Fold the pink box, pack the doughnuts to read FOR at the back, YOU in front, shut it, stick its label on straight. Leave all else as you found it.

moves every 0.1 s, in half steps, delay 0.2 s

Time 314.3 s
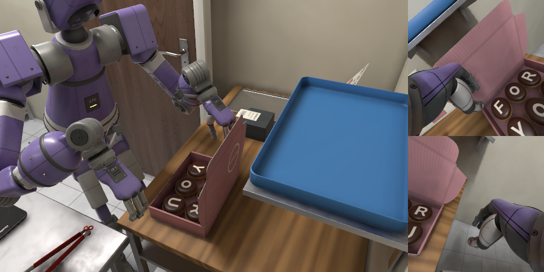C538 R447656383500600500576500435030t515525624i521569625m504569625r487570622e362641387 L505657449500600499425500566029t515475624i521431625m504431625r488430622e475661518

R502438499e507464534 L502440499497500499500e491440505
R500448500500500500500e505462530 L500450500500500500500e491442505
R501452502e503462531 L500454500e490444506
R499476503501500502500e496468535 L498474501e482452513
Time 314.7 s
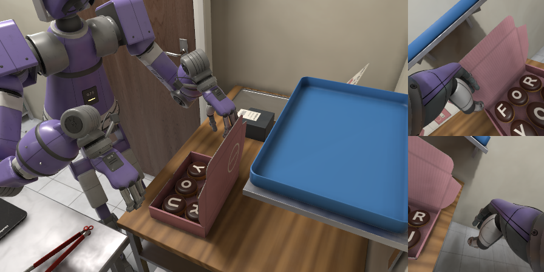C538 R448645383502600499575498434030t515525624i521569625m504569625r487570622e364635392 L505646449501600498425502566029t515475624i521431625m504431625r488430622e474650518

R498500501502500503500e496486535 L498498501502500503500e481470514
R498512501e498502523 L498508501
hold
R500498500500500500500 L500500500
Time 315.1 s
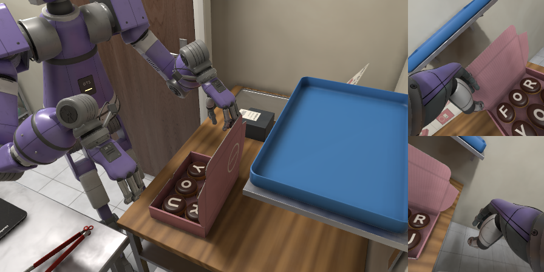C538 R447643383500600500575500434030t515525624i521569625m504569625r487570622e363631399 L505643449500600499425500566029t515475624i521431625m504431625r488430622e470643520

hold
hold
B500497507
B499492521
